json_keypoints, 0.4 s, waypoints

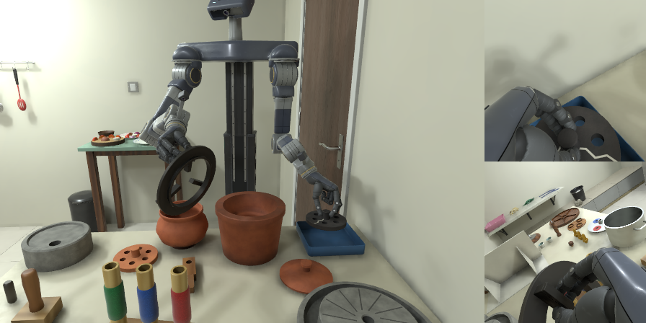R 666 -47 1112, 52 73 -45, 82 -58 0, 6, tips 14 35 124, 23 56 125, 6 56 126, -10 43 56, -22 42 51. L 483 353 887, 45 -3 -89, -6 -100 0, 17, tips 15 -31 125, 24 -63 125, 6 -64 125, -10 -43 56, -22 -42 51. Base. Camera 1388 182 1315, -95 -11 -28, -11 99 -1
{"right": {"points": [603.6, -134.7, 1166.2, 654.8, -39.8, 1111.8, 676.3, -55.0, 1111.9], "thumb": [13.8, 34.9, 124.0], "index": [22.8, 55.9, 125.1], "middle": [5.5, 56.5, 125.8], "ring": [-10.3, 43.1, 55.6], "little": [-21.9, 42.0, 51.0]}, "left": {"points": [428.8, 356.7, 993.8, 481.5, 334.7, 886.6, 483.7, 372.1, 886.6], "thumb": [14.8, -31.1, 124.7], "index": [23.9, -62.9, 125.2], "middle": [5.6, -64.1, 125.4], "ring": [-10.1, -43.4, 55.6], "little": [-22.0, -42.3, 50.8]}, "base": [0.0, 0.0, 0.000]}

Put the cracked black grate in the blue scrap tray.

{"right": {"points": [602.7, -135.1, 1168.2, 656.5, -42.1, 1113.9, 672.8, -53.6, 1114.0], "thumb": [20.8, 60.0, 114.0], "index": [21.3, 45.2, 120.4], "middle": [5.1, 42.8, 118.2], "ring": [-10.6, 42.6, 55.9], "little": [-21.2, 41.1, 51.7]}, "left": {"points": [423.2, 366.9, 973.0, 477.0, 355.0, 865.8, 477.2, 377.7, 865.8], "thumb": [16.4, -48.6, 118.7], "index": [22.5, -54.4, 122.4], "middle": [5.5, -55.0, 122.0], "ring": [-10.2, -43.7, 55.5], "little": [-21.6, -42.3, 50.7]}, "base": [-0.1, -0.3, 0.000]}
